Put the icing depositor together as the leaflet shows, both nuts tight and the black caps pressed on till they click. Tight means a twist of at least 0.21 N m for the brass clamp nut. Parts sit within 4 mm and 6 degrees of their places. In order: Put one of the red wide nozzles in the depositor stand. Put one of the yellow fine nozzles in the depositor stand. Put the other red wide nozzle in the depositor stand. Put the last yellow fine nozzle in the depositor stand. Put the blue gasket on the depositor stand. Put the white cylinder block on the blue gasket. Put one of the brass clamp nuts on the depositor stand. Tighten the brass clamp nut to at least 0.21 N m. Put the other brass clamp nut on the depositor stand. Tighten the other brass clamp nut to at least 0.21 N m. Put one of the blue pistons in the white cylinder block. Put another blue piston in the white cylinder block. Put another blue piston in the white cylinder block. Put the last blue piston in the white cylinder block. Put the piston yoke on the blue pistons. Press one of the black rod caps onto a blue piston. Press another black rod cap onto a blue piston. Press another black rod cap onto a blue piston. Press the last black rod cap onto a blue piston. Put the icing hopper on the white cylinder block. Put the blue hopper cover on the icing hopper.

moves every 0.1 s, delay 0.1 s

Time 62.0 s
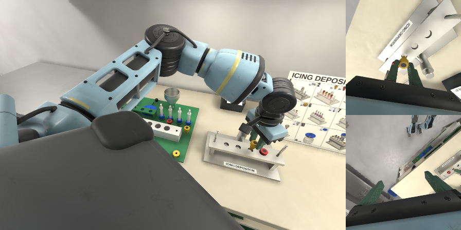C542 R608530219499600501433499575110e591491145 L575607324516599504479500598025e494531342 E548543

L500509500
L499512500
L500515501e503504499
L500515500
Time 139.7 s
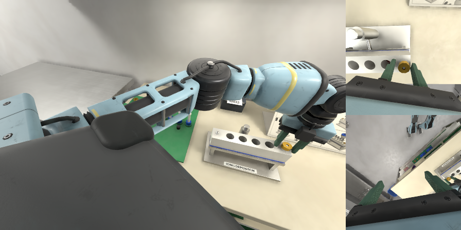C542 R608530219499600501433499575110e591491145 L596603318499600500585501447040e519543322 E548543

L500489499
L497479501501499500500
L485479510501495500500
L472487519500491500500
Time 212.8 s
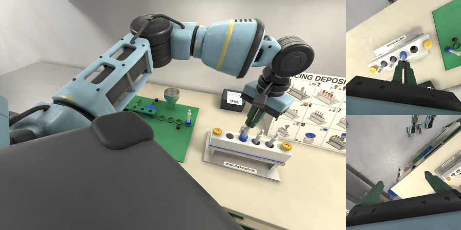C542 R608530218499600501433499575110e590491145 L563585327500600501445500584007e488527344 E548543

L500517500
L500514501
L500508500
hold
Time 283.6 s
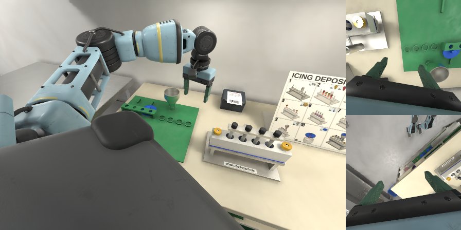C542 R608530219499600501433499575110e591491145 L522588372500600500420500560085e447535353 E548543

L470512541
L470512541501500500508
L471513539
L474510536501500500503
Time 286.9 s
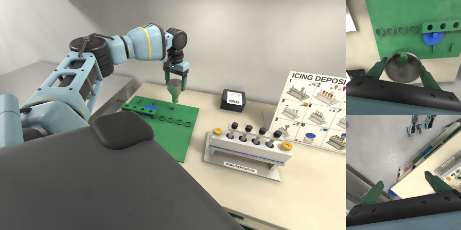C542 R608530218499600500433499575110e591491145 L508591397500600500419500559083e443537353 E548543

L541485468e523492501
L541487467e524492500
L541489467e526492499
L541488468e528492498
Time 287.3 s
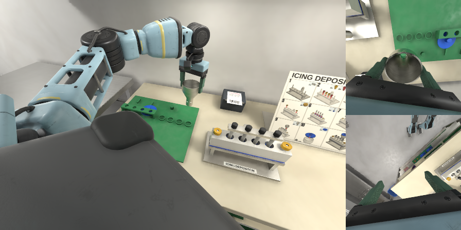C542 R608530219499600501433499575110e591491145 L526586383499600501420499559083e454534353 E548543

L541489468e530493497
L541490467e533494496
L541490467e533491493
L541489468
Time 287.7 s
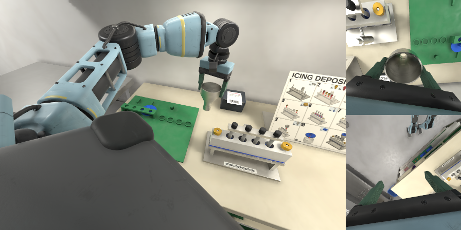C542 R608530218499600500433499575110e590491145 L542582370499600500420499560083e464531352 E548543

L541490468
L541492467
L541492467500501500500
L538495470e536496483
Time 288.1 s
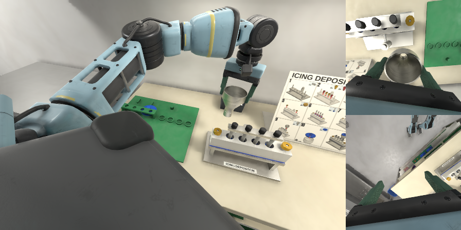C542 R608530219499600500433499575110e590491145 L560578355499600500420499560083e481529347 E548543

L534498473e532495482
L526502479
L517505487
L507506495
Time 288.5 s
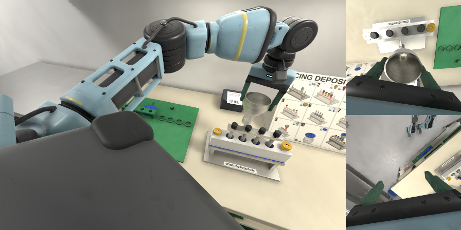C542 R608530219499600501433499575110e590491145 L574578345499600500420499560083e496527340 E548543

hold
hold
hold
L499503500500500499500
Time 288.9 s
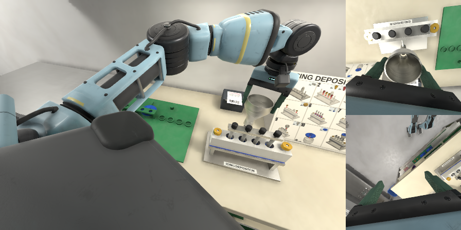C542 R608530219499600501433499575110e591491145 L575579344499600500420499560083e498528339 E548543

L499506500
L499507501
L500506500
L500506500
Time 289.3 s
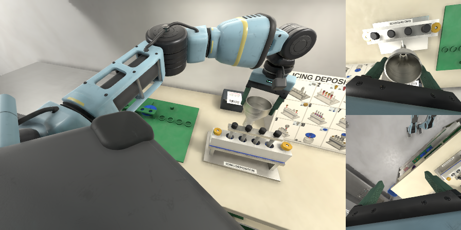C542 R608530219499600501433499575110e591491145 L574581344500600500420500560083e497529340 E548543

L500506500
L500509500
L500510500
L500506500
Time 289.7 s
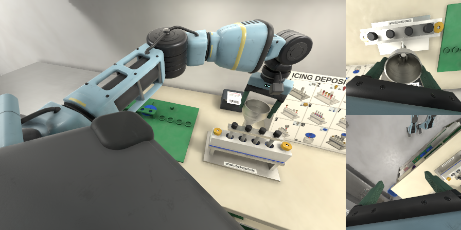C542 R608530219499600501433499575110e591491145 L574586344500600500420500560083e497532340 E548543

L500502500
hold
hold
L500500500500500500514
L500500500500500500512
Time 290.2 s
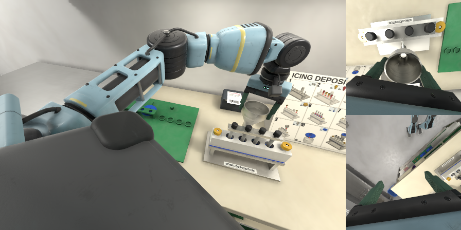C542 R608530219499600501433499575110e591491145 L574586344500600500420500560091e497532341 E548543

hold
hold
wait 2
L500489500
L499478500
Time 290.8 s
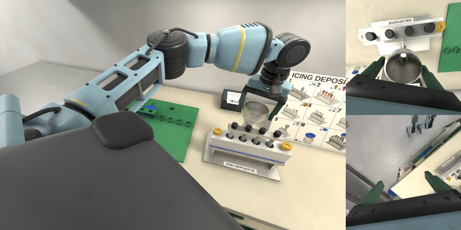C542 R608530219499600501433499575110e591491145 L574586344500600500420500560095e497531340 E548543

L499469500
L495468502500500500495e497482497
L479478511499498501500
L463491520498496501493
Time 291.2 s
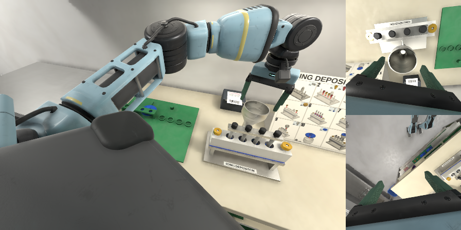C542 R608530219499600501433499575110e590491145 L573574344500600501420500560091e496526339 E548543

L455500524498496501500
L453503525498496501494
L454506523498496501500e457505516
L455507522498497501495e458503512
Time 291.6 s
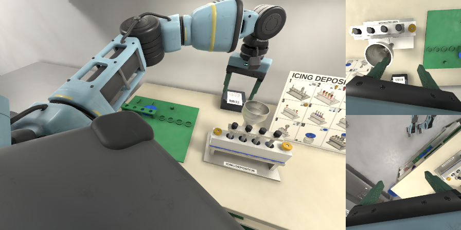C542 R608530219499600501433499575110e591491145 L553573355499600497416501554078e474527349 E548543

L455507523497497501500e459504509
L455507524497496501494
L454510524498496502500
L454509524498496501495
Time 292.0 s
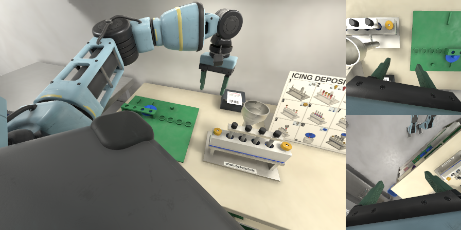C542 R608530219499600501433499575110e591491145 L535576365498600494414502550067e460529352 E548543

L455508523498496501500
L455508523498496502495
L455508523498496502500e468506497
L455509524498496501494e469506496
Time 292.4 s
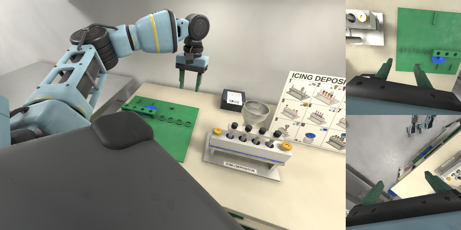C542 R608530219499600501433499575110e591491145 L515580375497600491411501545057e444534353 E548543

L456509524498496501500e473508496
L456511523498496502495e475509495
L456513522499496502500e478506495
L457518522499496501496
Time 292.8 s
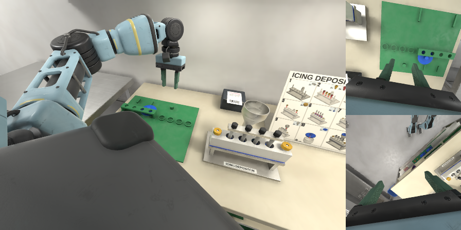C542 R608530218499600501433499575110e590491145 L495584385496599487408501539046e431536350 E548543

L460523521499497501500
L463529520498497502497
L468535517499497501500
L474540513500497501500
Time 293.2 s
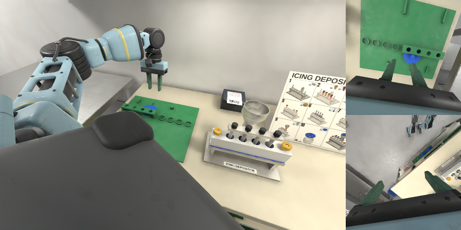C542 R608530219499600501433499575110e591491145 L477594395495599485406501534039e424541349 E548543

L482542510500498501500
L489540506
L495531503
L499522501500500500503
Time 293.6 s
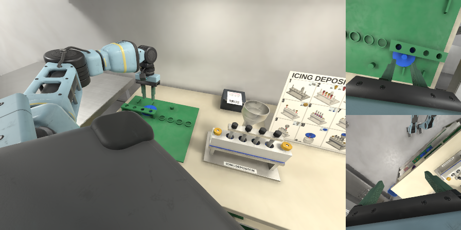C542 R608530219499600501433499575110e591491145 L468612399494599484405500532039e423546348 E548543

L500511500
L500503500500500500496
hold
hold
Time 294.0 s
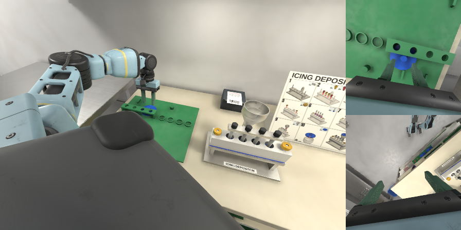C542 R608530219499600501433499575110e591491145 L467618399494598484405500532039e424548349 E548543

hold
hold
L500509498
L499518496
L499521496
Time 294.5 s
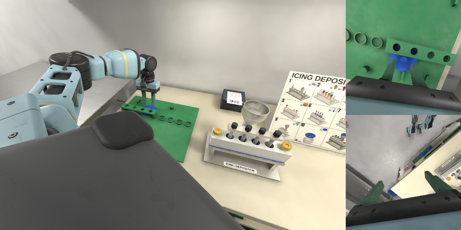C542 R608530219499600501433499575110e591491145 L467622399494598484405500532038e424549349 E548543

L499518498e502501501
L499510499
hold
L500500500
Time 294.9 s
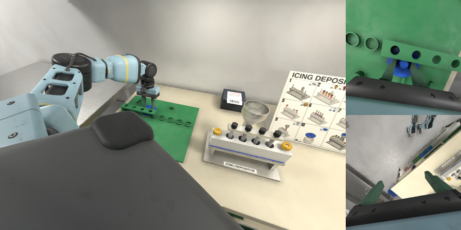C542 R608530218499600501433499575110e590491145 L467627398494598484405500532038e424549349 E548543

L500501500500500500472
hold
L500500500
hold
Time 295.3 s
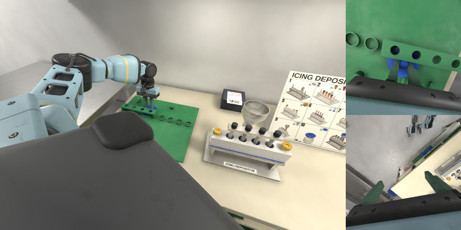C542 R608530218499600501433499575110e590491145 L467627398494598484405500532021e424549349 E548543

hold
hold
L500494500
L501489501
L506491505
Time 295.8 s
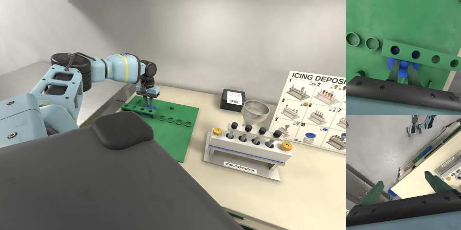C542 R608530218499600501433499575110e590491145 L467624398495599484405500532021e424548349 E548543

L512497510
L515500513
L516498513
L511491510
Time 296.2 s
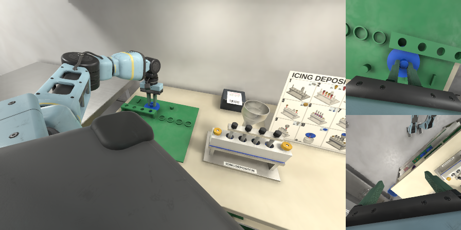C542 R608530218499600501433499575110e590491145 L472624402494598483405500532021e430549351 E548543

L506481506
L503469502
L501460500
L500454500e497483499
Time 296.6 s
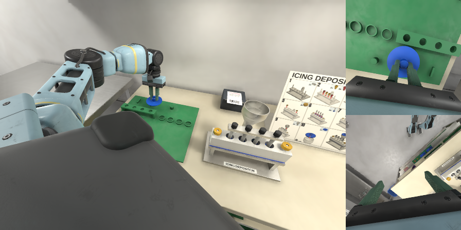C542 R608530218499600501433499575110e590491145 L475611405494599484405500532021e432545351 E548543

L502451499e499481499
L508452494
L516456490
L526461485
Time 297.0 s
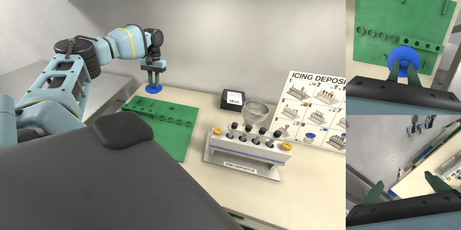C542 R608530218499600500433499575110e591491145 L477592403495599484405500532021e432540351 E548543

L533470480
L538477477
L541482475e518489502
L542487475500499500500e519489501
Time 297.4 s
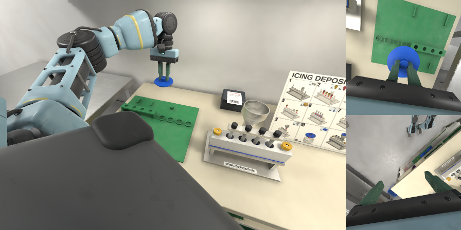C542 R608530218499600501433499575110e590491145 L492579394494599484405499532021e437535352 E548543

L543490474
L543492474
L543494475
L543494474
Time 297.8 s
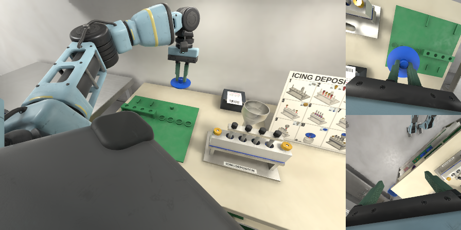C542 R608530218499600501433499575110e590491145 L514575381494599484405499531021e450531352 E548543

L544494474e531492498
L543495474499499500500e532491496
L544494474
L543495475
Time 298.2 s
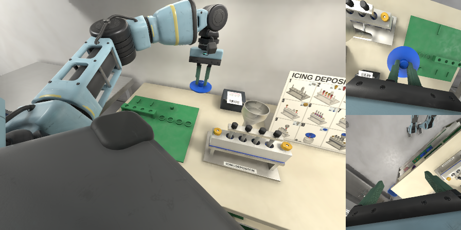C542 R608530219499600501433499575110e591491145 L533573370494598483405499530021e465528351 E548543

L543495474
L543494474
L543495474e537494486
L543497474e539494483
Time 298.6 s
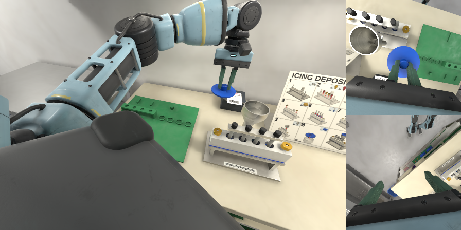C542 R608530218499600500433499575110e590491145 L553570358494598483405499530021e482526346 E548543

L543497474
L541498476500499499500
L535503479
L525506485
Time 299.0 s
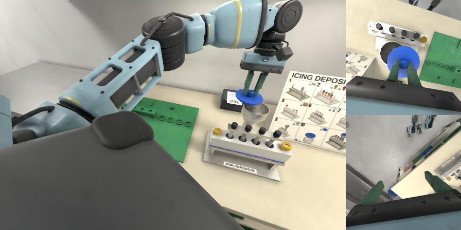C542 R608530218499600501433499575110e590491145 L570570348494598483404500529021e499526338 E548543

L516507490
L507505496
hold
hold
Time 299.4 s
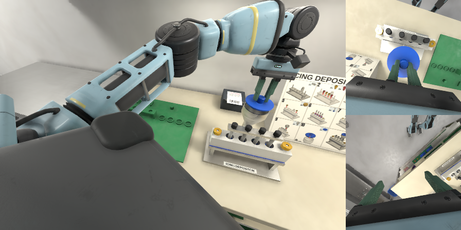C542 R608530218499600501433499575110e590491145 L575572345495598483404500529021e503528335 E548543

hold
L500504500499500500500
L500508500498500501500
L500508500498500501500
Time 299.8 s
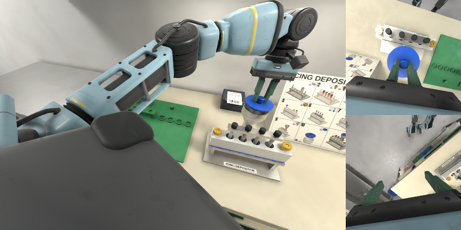C542 R608530218499600501433499575110e590491145 L575574345495598482404500529021e503528335 E548543

L501507500
L500507500
L500507500
L500504500
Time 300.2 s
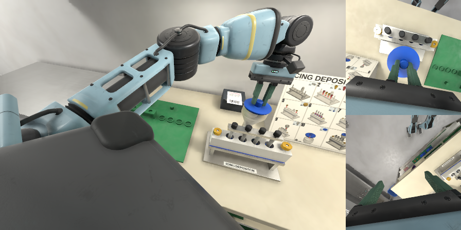C542 R608530218499600501433499575110e590491145 L575577345494598481404500529021e503531335 E548543

hold
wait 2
L500501500500500500515
L500501500500500500513
hold
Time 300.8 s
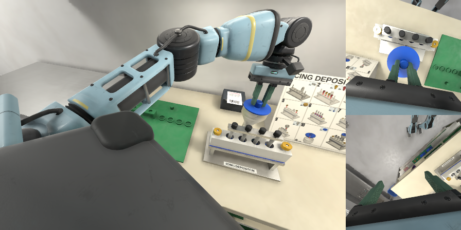C542 R608530218499600501433499575110e591491145 L575577345494598481404500529029e503531336 E548543

hold
hold
hold
L500490500
L498481499500500500504e499487497
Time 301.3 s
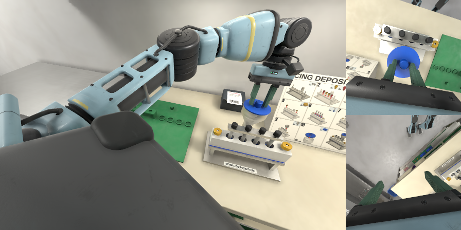C542 R608530218499600501433499575110e590491145 L575576345494598481404500529034e503530335 E548543

L491478495501500499500
L482481491503500499510
L473487488505500499500
L467492485505500499507
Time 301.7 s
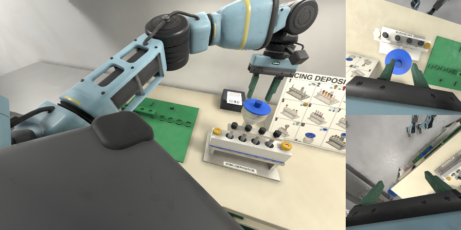C542 R608530218499600501433499575110e590491145 L567568341495599486404500529044e493523340 E548543

L463495483506500498500
L461495481506500498506e457489514
L462496482506500498500
L466497484505500498500
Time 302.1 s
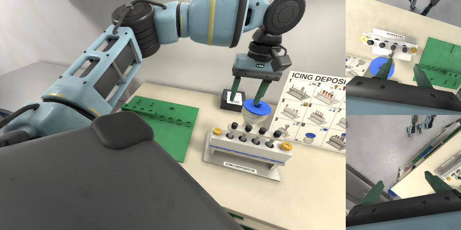C542 R608530218499600501433499575110e590491145 L553566334498600494404500529057e479520345 E548543

L474498487504500499500
L481499491503500500500
L490499495
L497499498500500500505
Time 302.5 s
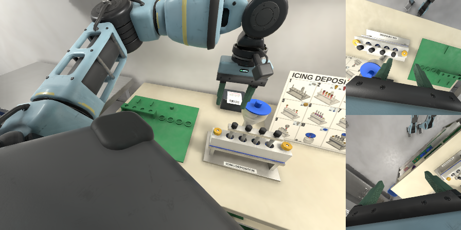C542 R608530218499600501433499575110e590491145 L542565329500600500404500529057e467518348 E548543

hold
hold
hold
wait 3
L500500500500500500503
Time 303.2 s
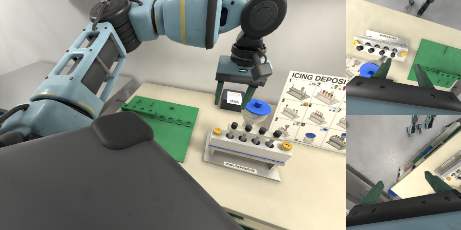C542 R608530218499600501433499575110e590491145 L542565329500600500404500529062e467518348 E548543

hold
L500500500500500500494
hold
hold
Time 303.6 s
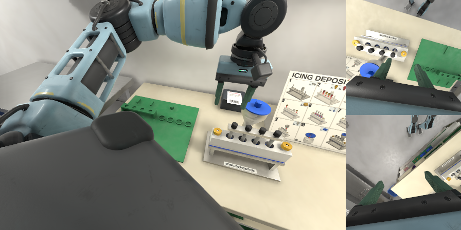C542 R608530218499600501433499575110e590491145 L542565329500600500404500529059e467518348 E548543

hold
hold
hold
hold
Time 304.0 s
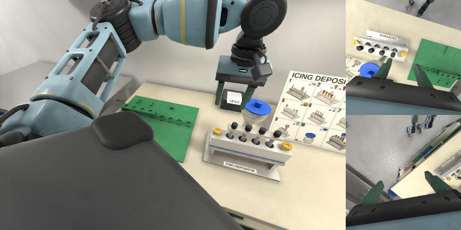C542 R608530218499600501433499575110e590491145 L542565329500600500404500529059e467518348 E548543

hold
hold
hold
hold
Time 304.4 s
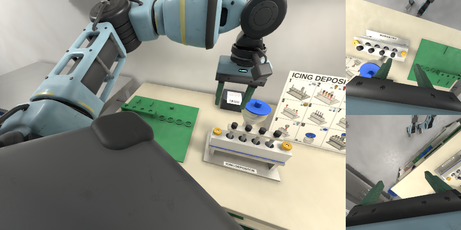C542 R608530218499600501433499575110e590491145 L542565329500600500404500529059e467518348 E548543

done
